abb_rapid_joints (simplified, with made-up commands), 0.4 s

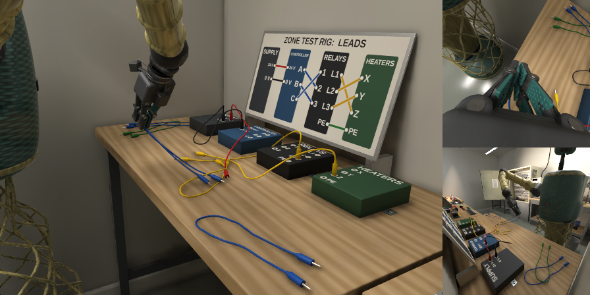R joints 142 59 27 140 134 39 -67, 439 -153 997, -17 58 -80, 96 29 0, 3. Torso joints 651. Base. Camera 194 -1133 1230, 42 86 -30, 90 -44 0
MoveAbsJ [142.2,58.8,27.2,139.8,133.9,39.4,-66.8], v10, fine, tool0;
g_MoveTo 2.7;
Set_torso [650.9];
Set_base [0.0,0.0,0.0];

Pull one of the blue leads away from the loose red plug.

MoveAbsJ [139.3,44.1,22.8,143.3,125.9,16.5,-49.2], v200, fine, tool0;
g_MoveTo 0.4;
